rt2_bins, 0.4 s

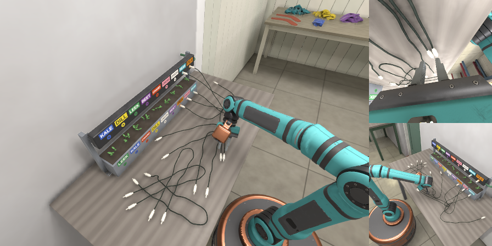R 435 -16 56, -25 49 -84, -89 -46 0, 25. Camera 128 497 833, 53 -45 -72, -66 -75 -2

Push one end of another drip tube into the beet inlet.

0 131 129 109 128 128 147 231
